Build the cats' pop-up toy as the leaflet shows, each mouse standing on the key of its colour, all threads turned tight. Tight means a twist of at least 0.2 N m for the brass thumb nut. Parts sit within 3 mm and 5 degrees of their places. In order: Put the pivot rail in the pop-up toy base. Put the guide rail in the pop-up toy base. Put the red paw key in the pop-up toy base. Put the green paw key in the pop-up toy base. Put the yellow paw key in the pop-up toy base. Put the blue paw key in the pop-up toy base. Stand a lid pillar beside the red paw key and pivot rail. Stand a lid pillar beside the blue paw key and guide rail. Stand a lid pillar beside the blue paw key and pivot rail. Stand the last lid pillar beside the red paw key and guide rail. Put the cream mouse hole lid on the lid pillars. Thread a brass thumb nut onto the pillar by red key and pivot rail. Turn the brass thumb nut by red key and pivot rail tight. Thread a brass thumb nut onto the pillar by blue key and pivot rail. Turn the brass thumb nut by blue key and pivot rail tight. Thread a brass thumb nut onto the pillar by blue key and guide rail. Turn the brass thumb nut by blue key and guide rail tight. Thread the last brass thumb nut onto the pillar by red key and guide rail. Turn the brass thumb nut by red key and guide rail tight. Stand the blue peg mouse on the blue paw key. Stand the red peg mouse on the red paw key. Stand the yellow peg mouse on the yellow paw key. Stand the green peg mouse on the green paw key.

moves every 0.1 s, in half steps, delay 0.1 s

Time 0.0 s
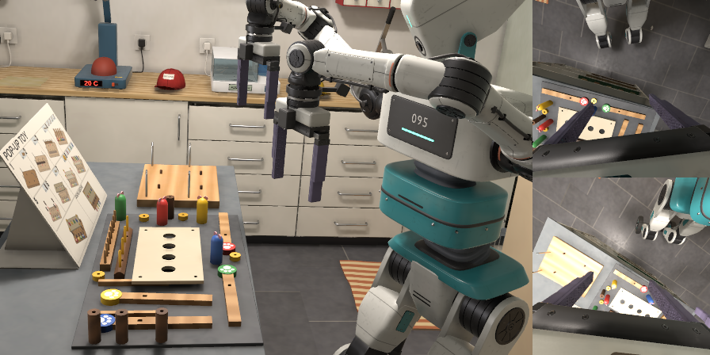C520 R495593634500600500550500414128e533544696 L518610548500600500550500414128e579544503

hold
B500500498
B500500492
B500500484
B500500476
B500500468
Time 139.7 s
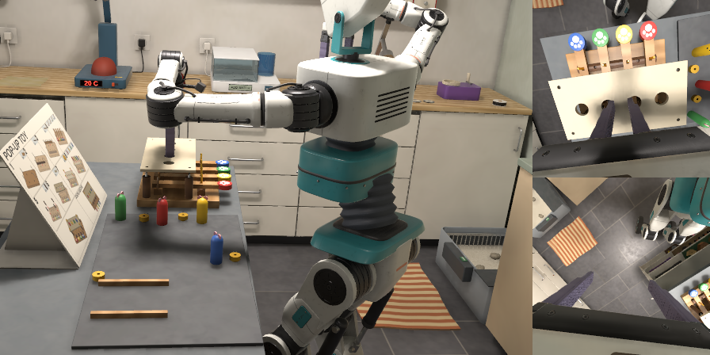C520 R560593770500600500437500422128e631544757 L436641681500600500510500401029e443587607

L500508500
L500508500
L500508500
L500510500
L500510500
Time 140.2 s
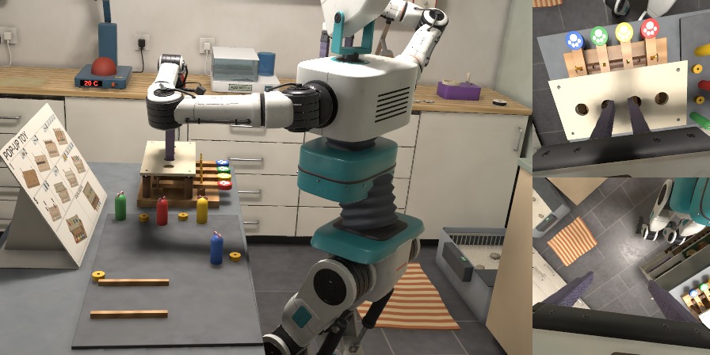C520 R560593770500600500437500422128e631544757 L436644681500600500510500401029e443588607

L500508500
L500506500
hold
hold
hold
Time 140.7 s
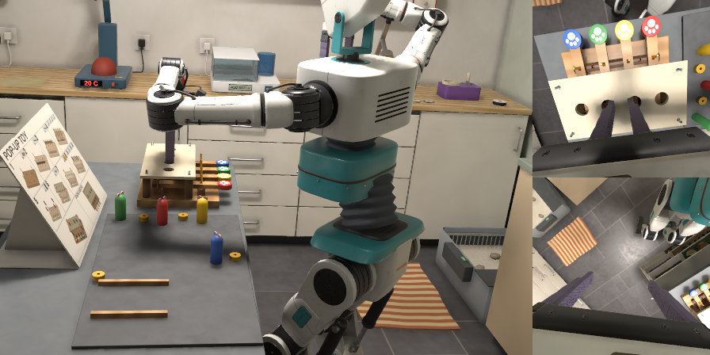C520 R560593770500600500437500422128e631544757 L436646681499600500510500401029e443589607

L501502498498500499518
hold
hold
hold
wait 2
L500492500
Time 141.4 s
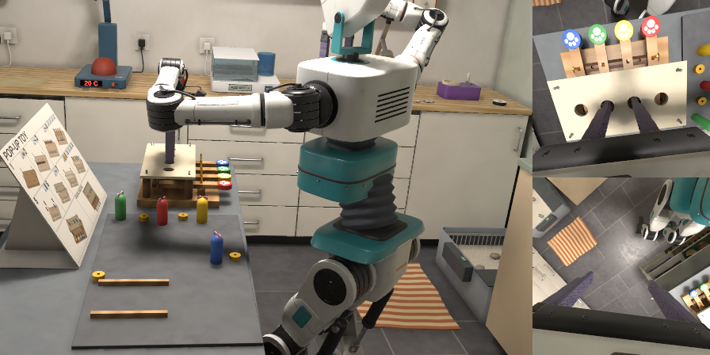C520 R560593770500600500437500422128e631544757 L436646681500600499510499401047e443589607

L500480500500498500500
L502466491500488500500
L506460479501474498500
L508464466500456500500
L515480451500436500500
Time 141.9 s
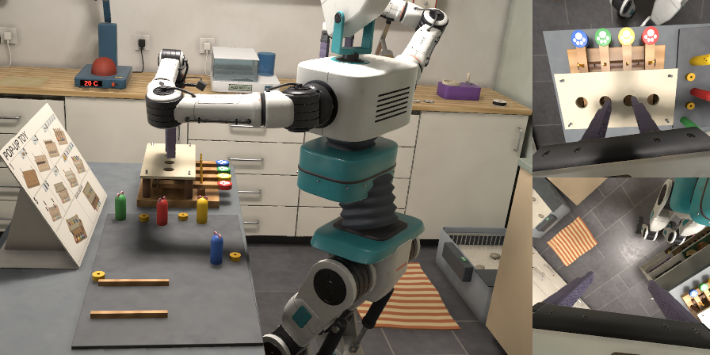C520 R560593770500600500437500422128e631544757 L437639677500600500525500403047e443586605

L519490439500420500500
L520494432500410500500
L522492429498404499500
L522494429500404497500
L522496429498404499500e519490423
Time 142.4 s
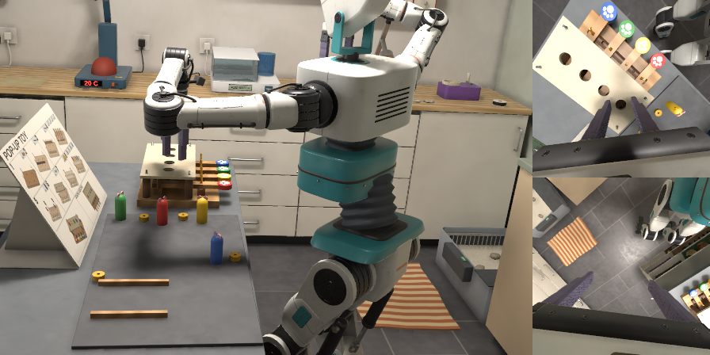C520 R560593770500600500437500422128e631544757 L442636660500600500587500451047e445586589

L522498426498404499500
L523502427498404499500
L522508429498404499500
L521514427500404500500
L521518427500404500500
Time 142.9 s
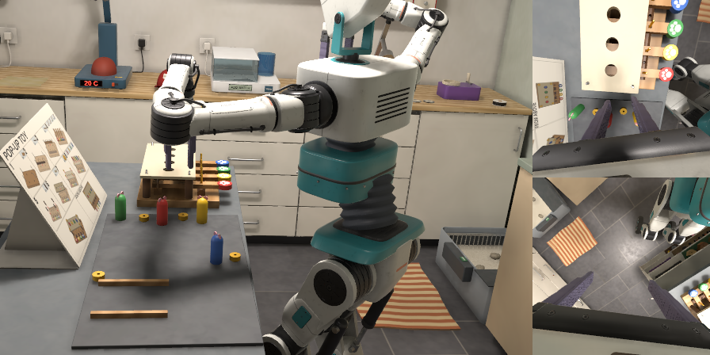C520 R560593770500600500437500422128e631545757 L448636640500600500592500540047e452584568

L520522435498412499500
L516524447498428499500
L512522461498446499500
L508518476500466500500
L504512488500482500500
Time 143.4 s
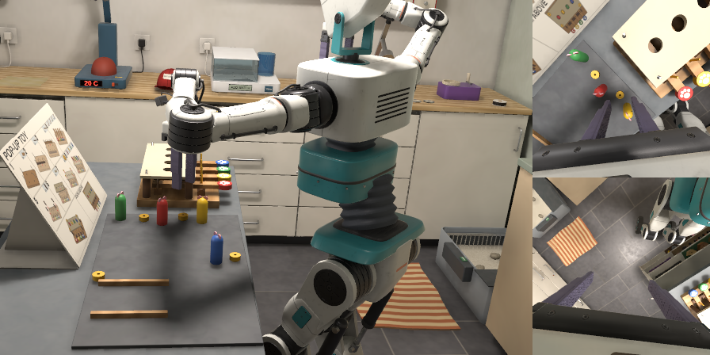C520 R560593770500600500437500422128e631545757 L453642625500600500545500589047e464583552

L502506494
hold
hold
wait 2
L500512500500500500494
L500528500
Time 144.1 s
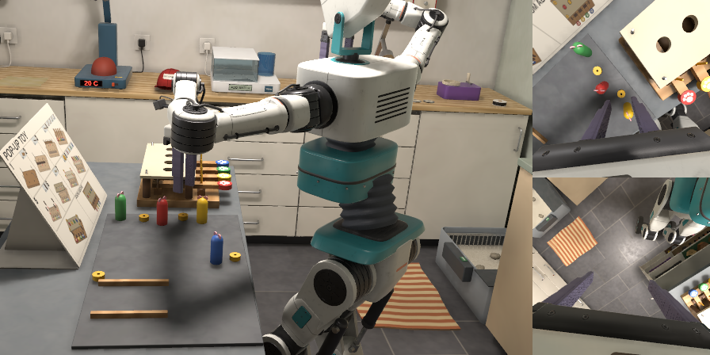C520 R560593770500600500437500422128e631545757 L453644624500600500541500591047e465583550

L498550499
L498568499
L500572500
L500566500
L500546500
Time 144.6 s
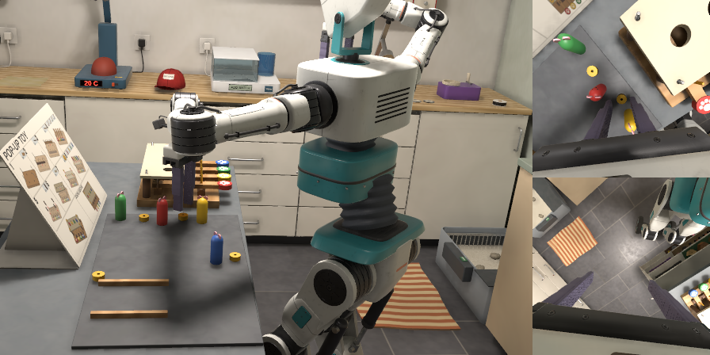C520 R560593770500600500437500422128e631545757 L453658624500600500541500591041e465584550

L502528501
L500512500
L500504500
hold
hold
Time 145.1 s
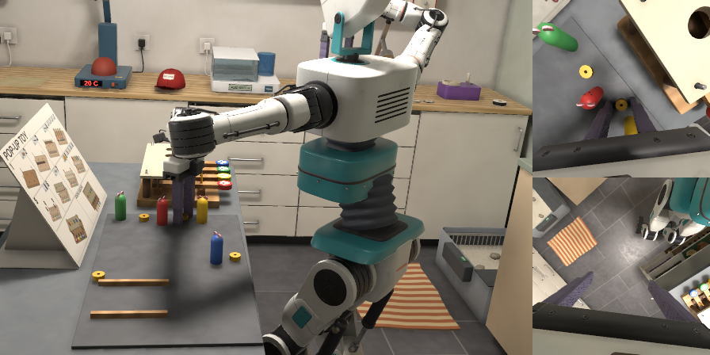C520 R560593770500600500437500422128e631545757 L453666624500600500541500591041e465585551

L500498500500500500460
hold
hold
hold
hold
hold
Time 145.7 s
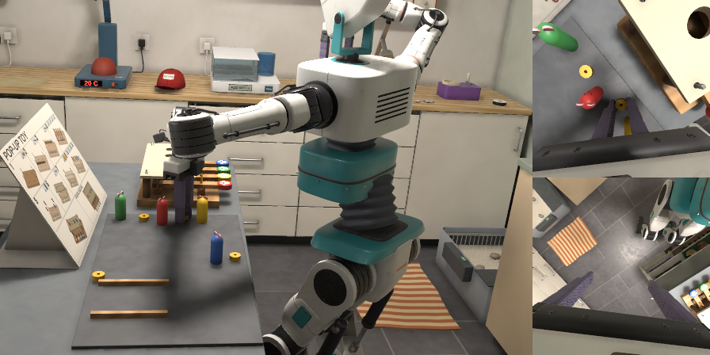C520 R560593770500600500437500422128e631545757 L453665624500600500541500591024e465585551

L498498499
L500488500
L500472500
L499446504500496500500
L501424511500488500500
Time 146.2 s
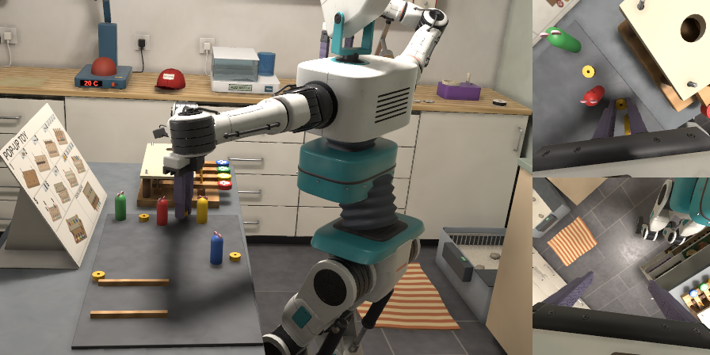C520 R560593770500600500437500422128e631545757 L453661624500600500540500592023e465585550

L503420525500470500500
L501424541498450499500e462496539
L500430556500434497500e452498559
L501438564500426500500e449496569
L501458567500420500500
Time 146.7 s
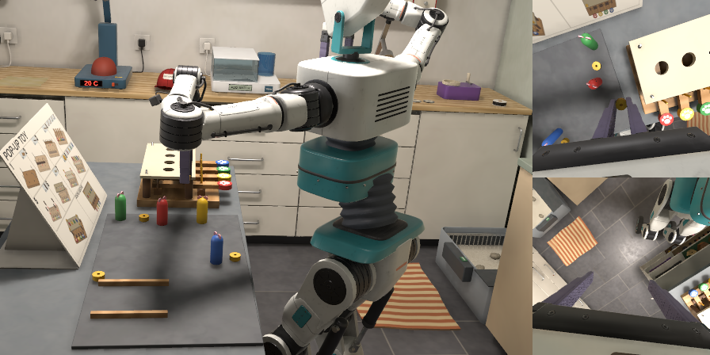C520 R560593770500600500437500422128e631544757 L453640634500600500498500600023e458584558

L500478566500418500500
L502498557500430500500
L500510546500444500500
L500518530500462500500
L499520517502480501500
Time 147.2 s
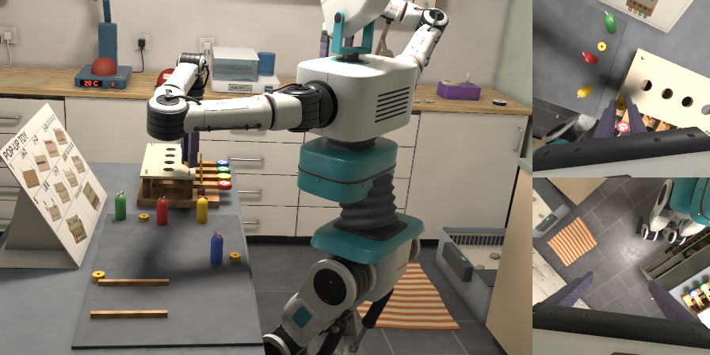C520 R560593770500600500437500422128e631544757 L454637649500600499439501579023e449584575

L502514507502492501500
L502504501
hold
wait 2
L500502500
L499506502
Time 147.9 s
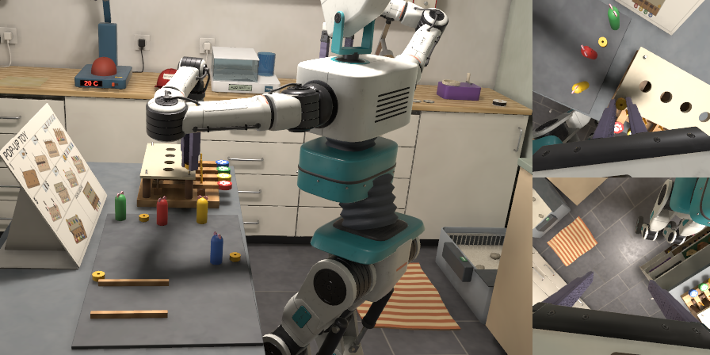C520 R560593770500600500437500422128e631544757 L454639651500600500434500575023e448585577

L499510502
L500512500
L500512500
L500510500
L500508500
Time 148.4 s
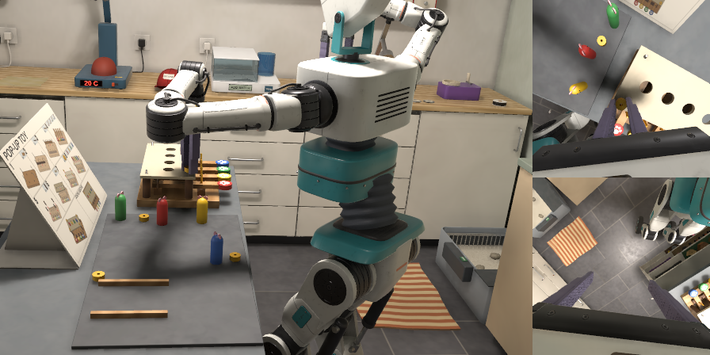C520 R560593770500600500437500422128e631544757 L454642651500600500434500575023e448586577

hold
hold
L500502500500550500500
L500502500500598500500
L500502500500614500500e500496500
L500502500500618500500
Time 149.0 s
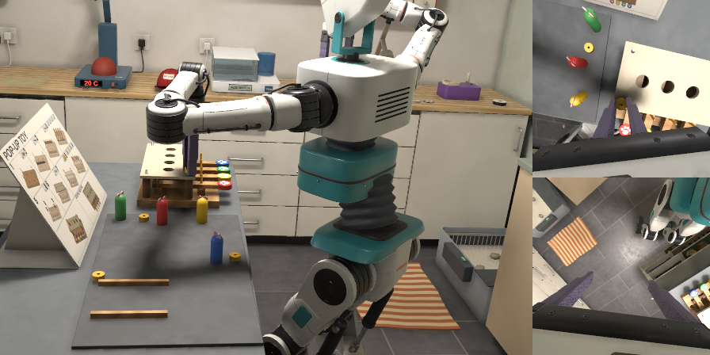C520 R560593770500600500437500422128e631544757 L454643651500600500465500594023e448587577

L500502500500618500500
L500502500501616498500
L500502500501616498500
L500502500500618500500
L500502500500618500500e500496500
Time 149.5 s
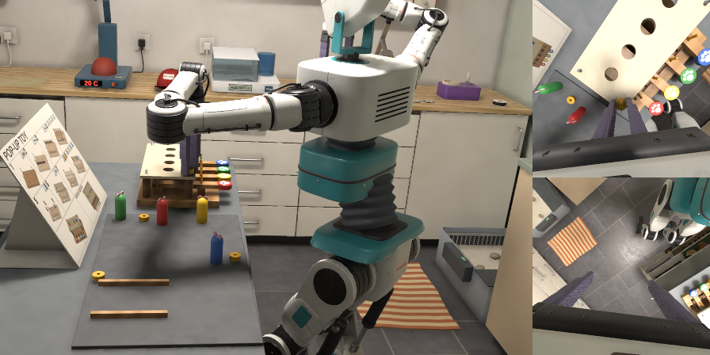C520 R560593770500600500437500422128e631544757 L454643651500600500569500573023e448587577

L500502500501616498500
L500502500501616498500
L500500500500616500500
L500500500500618500500
L500500500500618500500
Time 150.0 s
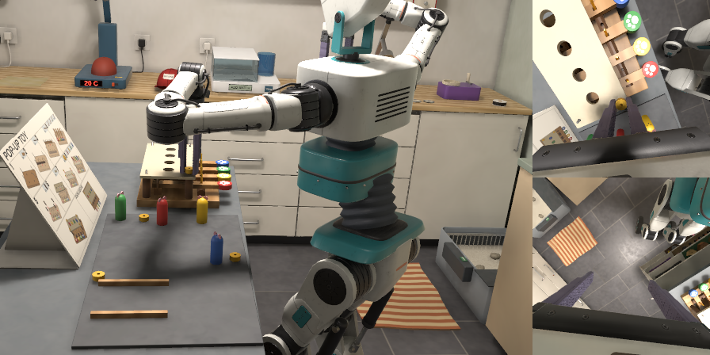C520 R560593770500600500437500422128e631544757 L453643651500600500596500471023e448587577

L500500500500616500500e500496500
L500500500500616500500
L500500500500616500500
L500500500500616500500
L500500500500616500500
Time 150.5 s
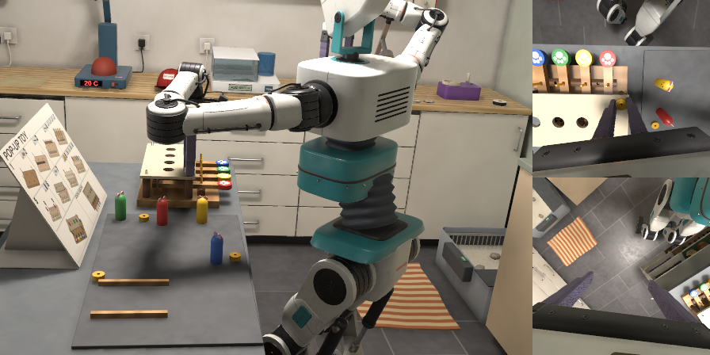C520 R560593770500600500437500422128e631544757 L453643651500600500515500401023e448587577

L500500500500616500500e500498500
L500500500500618500500
L500500500500618500500
L500500500500616500500
L500500500500608500500
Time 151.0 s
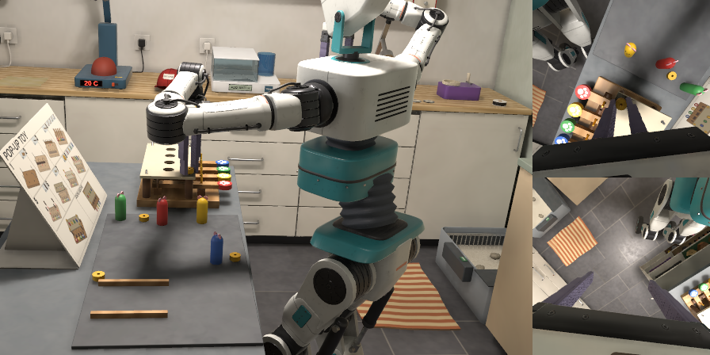C520 R560593770500600500437500422128e631544757 L453643651500600500418500443023e448587577

L500500500500566500500
L500500500500522500500
hold
hold
L500500500500500500512
hold
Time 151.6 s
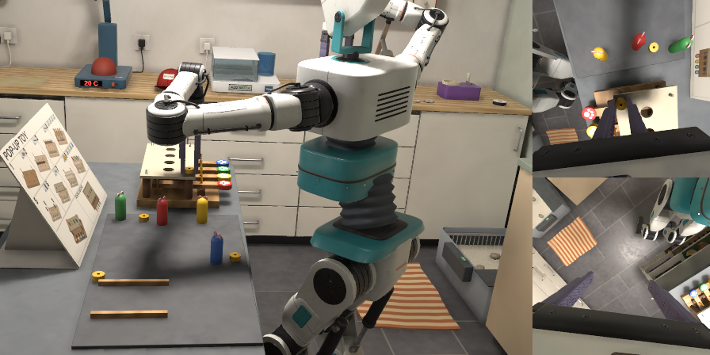C520 R560593770500600500437500422128e631544757 L453643651500600500400500491023e448588577

hold
hold
L500500500500492500500e500492497
L498500499500450500500
L498500499500406500500
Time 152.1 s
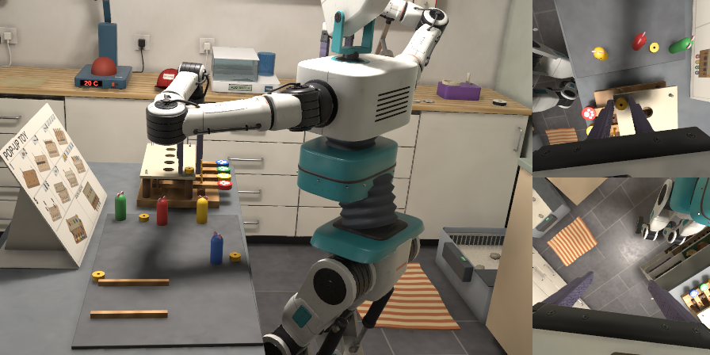C520 R560593770500600500437500422128e631544757 L453643651500600500401500489035e448587577

L500500500500388500500
L500500500500384500500
L500500500500382500500
L501500498500382500500e500494500
L501500498500384500500
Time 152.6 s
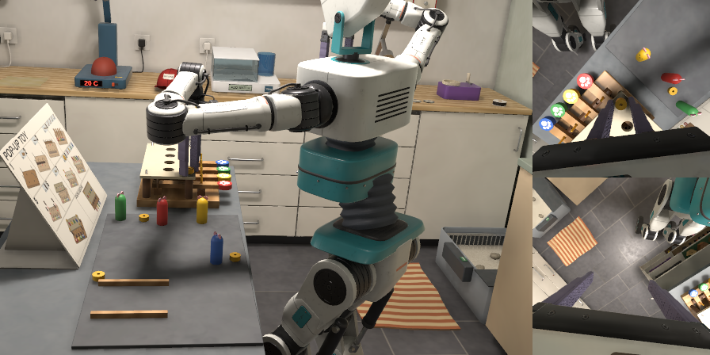C520 R560593770500600500437500422128e631544757 L453643651500600500457500409035e448587577

L500500500500384500500
L500500500501382498500
L500500500501382498500
L501500498500382500500
L500500500500384500500e500492500
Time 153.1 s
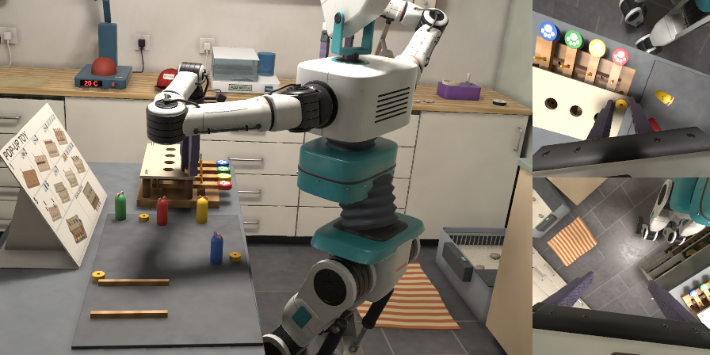C520 R560593770500600500437500422128e631544757 L453643651500600500563500422035e448587576

L500500500500384500500
L500500500500382500500
L502500501500382500500
L502500501500384500500
L500500500500384500500
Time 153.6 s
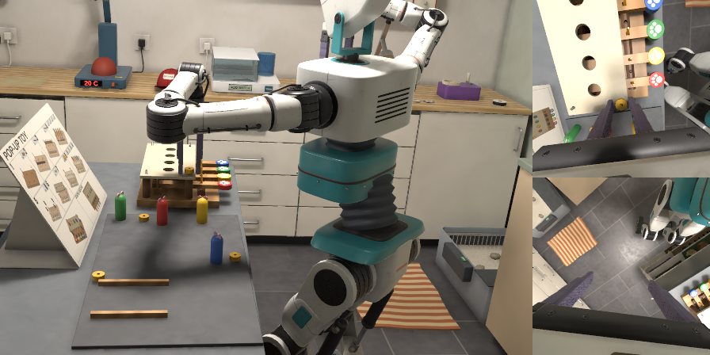C520 R560593770500600500437500422128e631545756 L454643651500600500597500523035e448586577

L500500500500382500500
L500500500500382500500e500496503
L500500500500384500500
L500500500500384500500
L500500500498384499500
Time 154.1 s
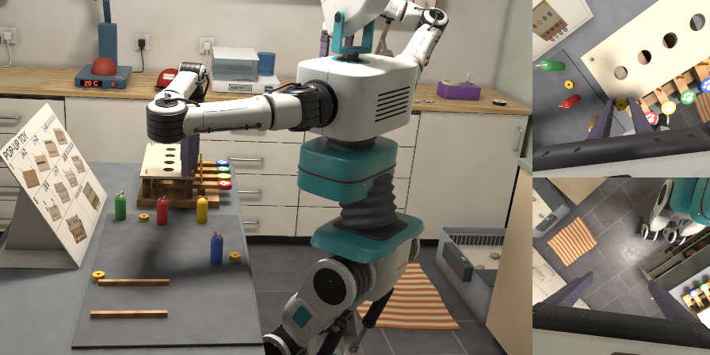C520 R560593770500600500437500422128e631544757 L454643651500600500522500598035e448586576

L499500502498382499500
L500500500500382500500e500492500
L500500500499384502500
L500498500500392500500
L500500500500432500500
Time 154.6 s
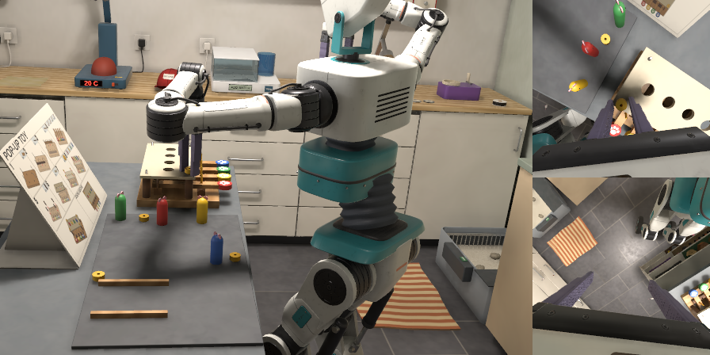C520 R560593770500600500437500422128e631544757 L454643651500600500422500562035e448586577

hold
hold
L500500500500500500500
hold
L500500500500500500465
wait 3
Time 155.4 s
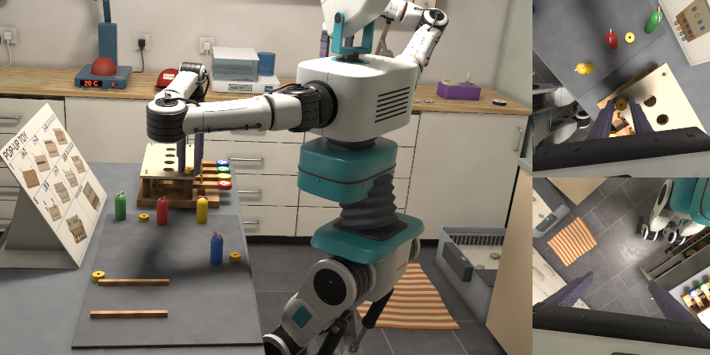C520 R560593770500600500437500422128e631544757 L453643651500600500407500536035e448586577

hold
hold
L500500500500508500500
L500500500500550500500
L500500500500594500500
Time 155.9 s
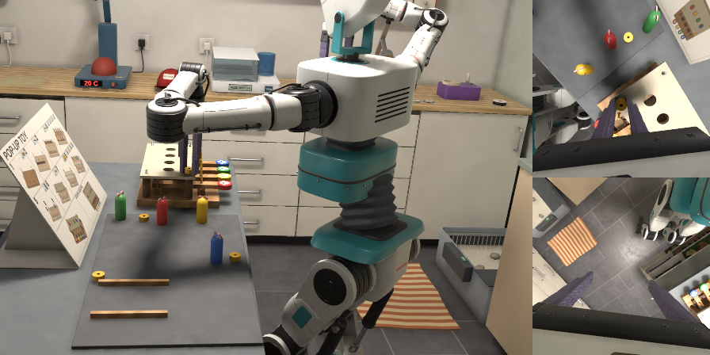C520 R560593770500600500437500422128e631544757 L453643651500600500410500543025e448586577

L500500500500614500500
L500500500500616500500
L500500500500616500500e500496500
L500500500500618500500
L500500500500618500500
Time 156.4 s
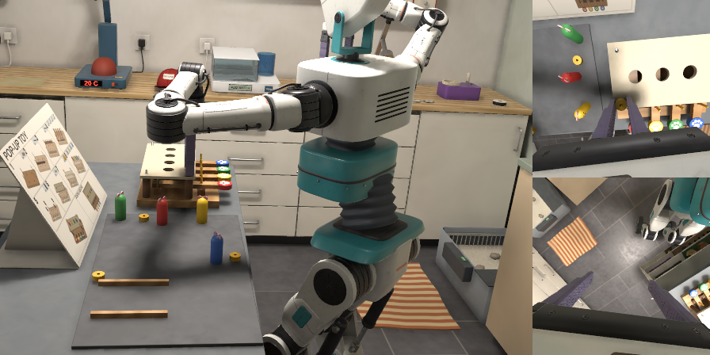C520 R560593770500600500437500422128e631544757 L453643651500600500495500600025e448586577

L500500500500616500500
L500500500500616500500
L500500500500618500500
L500500500500618500500e500496500
L500500500500618500500
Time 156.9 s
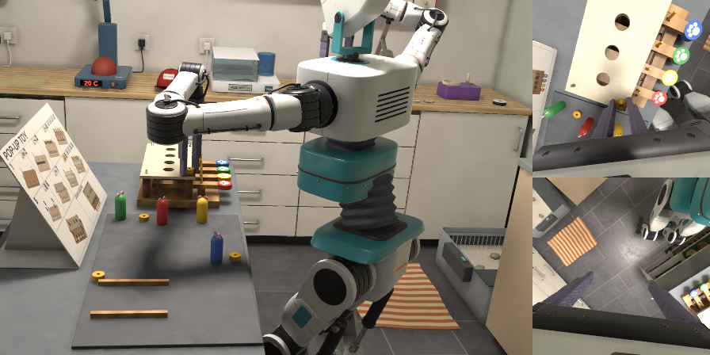C520 R560593770500600500437500422128e631544757 L453643651500600500588500548025e448587577

L500500500500618500500
L500500500500616500500
L500500500500616500500
L500500500500618500500e500496497
L500500500500618500500
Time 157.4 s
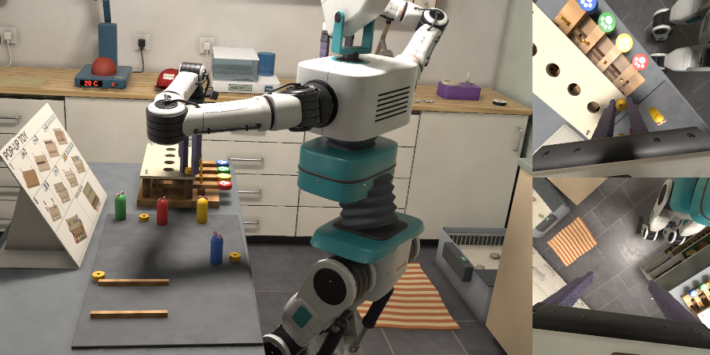C520 R560593770500600500437500422128e631544757 L454643651500600500581500442025e448587577

L500500500500616500500
L500500500500616500500
L500500500500618500500
L500500500500618500500
L500500500500618500500e500494500
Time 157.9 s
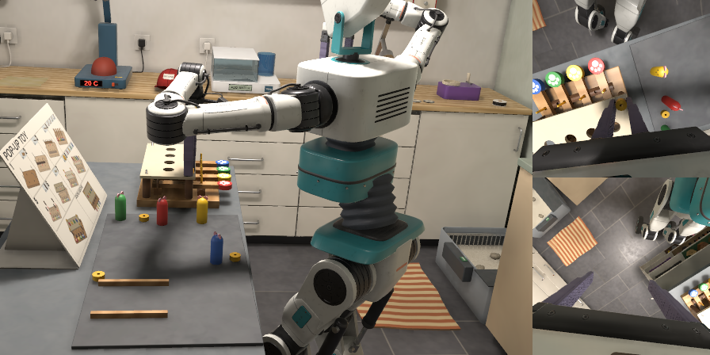C520 R560593770500600500437500422128e631544757 L454643651500600500483500401025e448587577

L500500500500618500500
L500500500500616500500
L500500500500616500500
L500500500500610500500
L500500500500568500500
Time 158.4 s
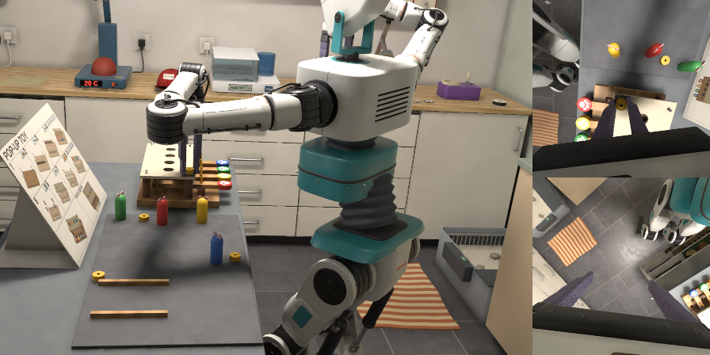C520 R560593770500600500437500422128e631544757 L453643651500600500404500472025e448587577

hold
L500500500500504500500
hold
hold
L500500500500498500510
hold
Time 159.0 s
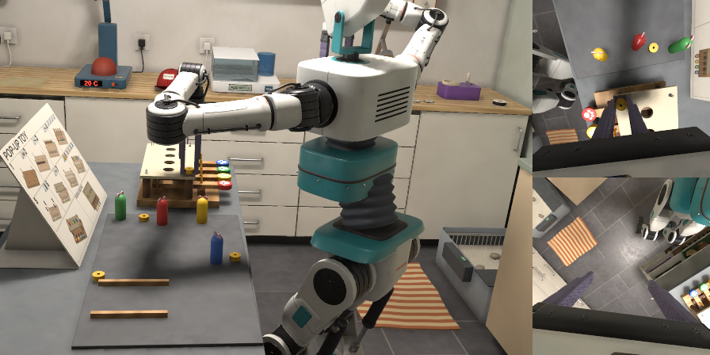C520 R560593770500600500437500422128e631544757 L453643651500600500400500492025e448587577

hold
hold
L500500500500492500500
L500500500500452500500
L500500500500406500500e500494497
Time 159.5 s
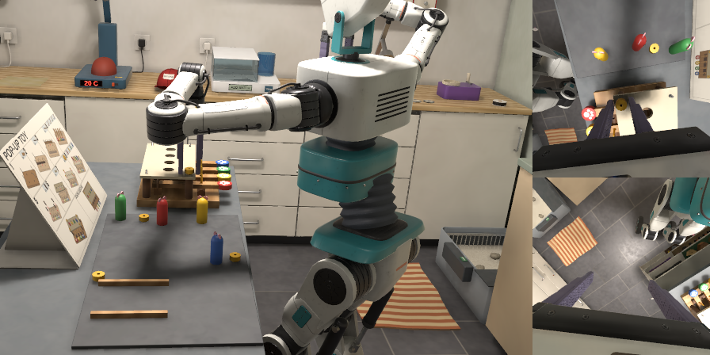C520 R560593770500600500437500422128e631544757 L453643651500600500401500488035e448587577

L500500500500386500500
L500500500500384500500
L500500500500384500500
L500500500500382500500
L500500500500382500500
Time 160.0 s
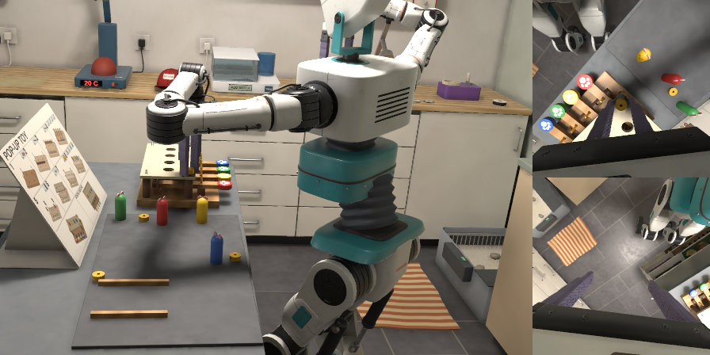C520 R560593770500600500437500422128e631544757 L453643651500600500457500410035e448587577

L500500500500384500500e500496500
L500500500500384500500
L500500500500382500500
L500500500500382500500
L500500500500382500500
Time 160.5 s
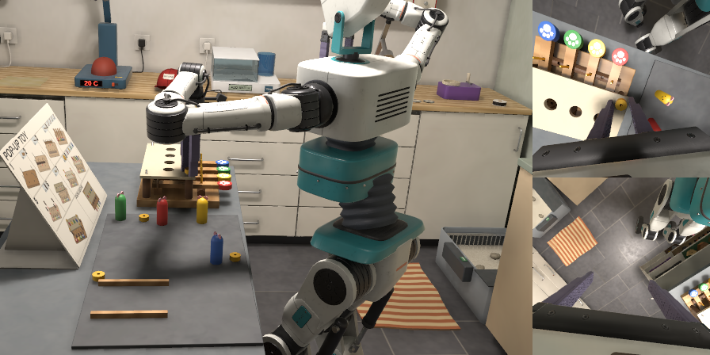C520 R560593770500600500437500422128e631544757 L453643651500600499563500422035e448587577

L500500500500384500500e500492500
L500500500500384500500
L499500502500382500500
L500500500500382500500
L500500500500384500500
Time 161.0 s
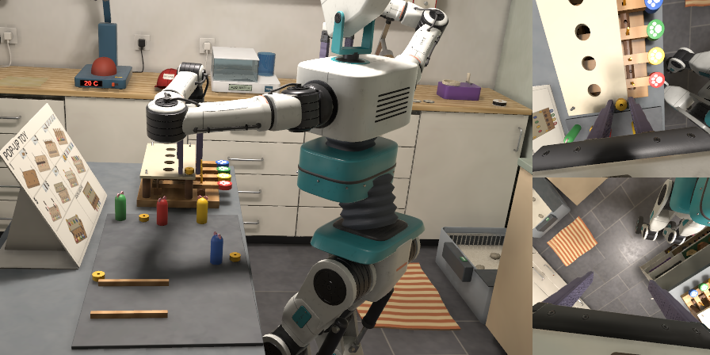C520 R560593770500600500437500422128e631544757 L453643651501600500597499523035e448586577

L500500500499384502500
L500500500499382502500
L500500500500382500500e501494496
L500500500500384500500
L500500500500384500500
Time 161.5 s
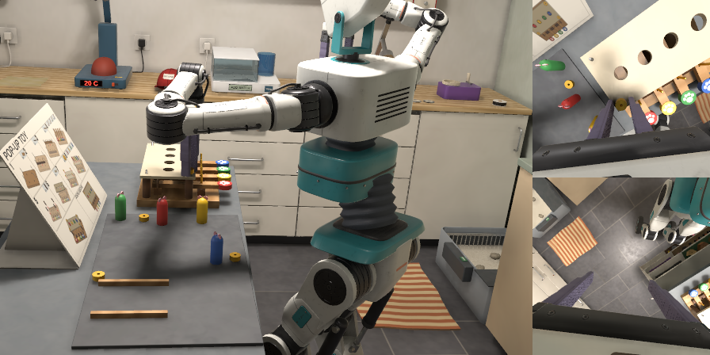C520 R560593770500600500437500422128e631544757 L453643651501600500521500598035e448586577

L500500500500382500500
L500500500499382502500
L500500500497384500500
L500500500500392500500
L500500500500432500500e500494500
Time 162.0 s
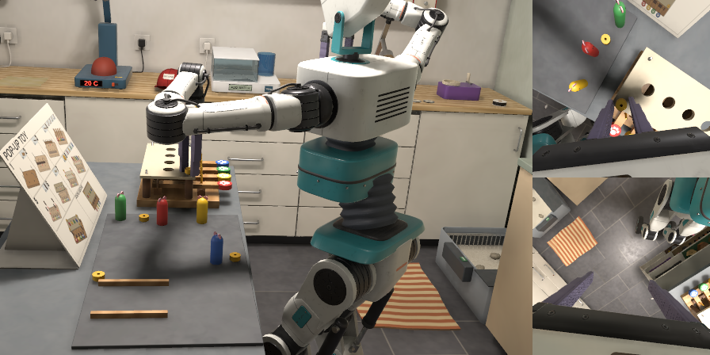C520 R560593770500600500437500422128e631544757 L453643651500600500421500562035e448587577

hold
hold
L500500500500500500500
L500500500
hold
L500500500500500500465
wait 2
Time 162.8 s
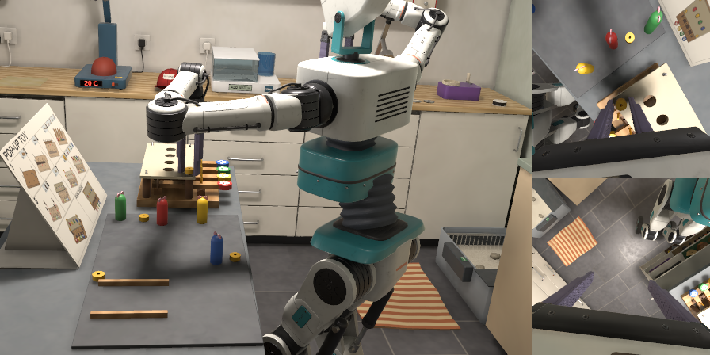C520 R560593770500600500437500422128e631544757 L453643651500600500406500535035e448586577

hold
hold
hold
L500500500500508500500
L500500500500550500500
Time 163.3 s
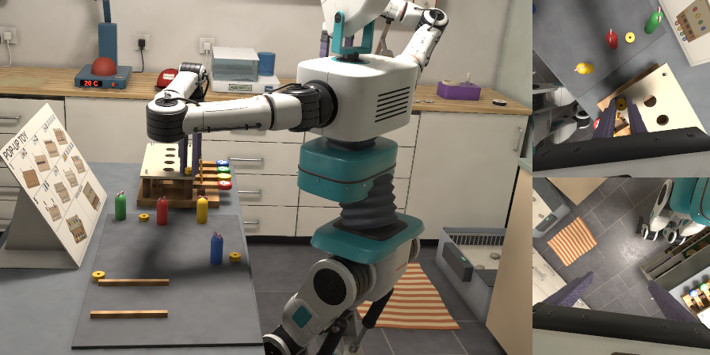C520 R560593770500600500437500422128e631544757 L453643651500600500406500535023e448586577

L500500500500594500500
L500500500501614498500
L500500500501618498500
L500500500500618500500
L500500500500616500500e500496497
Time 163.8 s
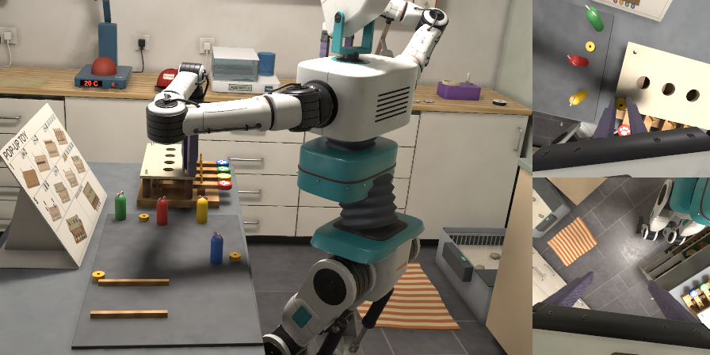C520 R560593770500600500437500422128e631544757 L453643651500600500462500593023e448587577

L500500500500616500500
L500500500501618498500
L500500500501618498500
L500500500501616498500
L500500500501618498500e500496500
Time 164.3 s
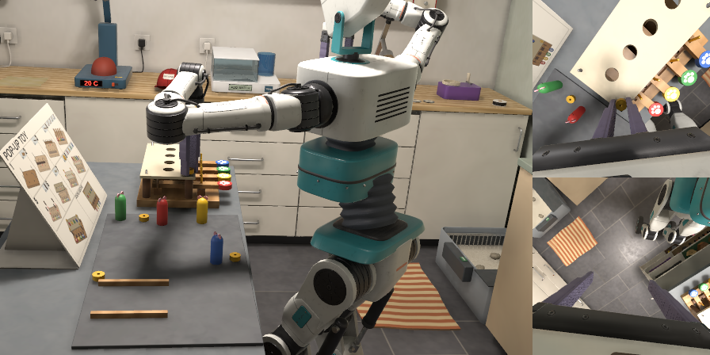C520 R560593770500600500437500422128e631544757 L453643651500600500567500574023e448587577

L500500500501618498500
L500500500501616498500
L500500500501616498500
L500500500501618498500
L500500500501618498500e501496496
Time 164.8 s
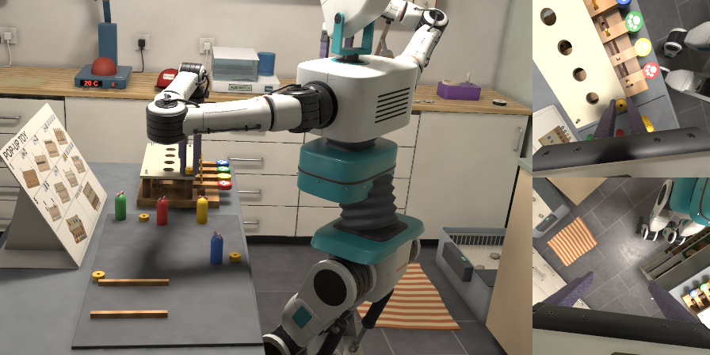C520 R560593770500600500437500422128e631545756 L453643651500600500596500472023e448587577

L500500500500618500500
L500500500500618500500
L500502500500616500500
L500502500500616500500
L500502500500618500500
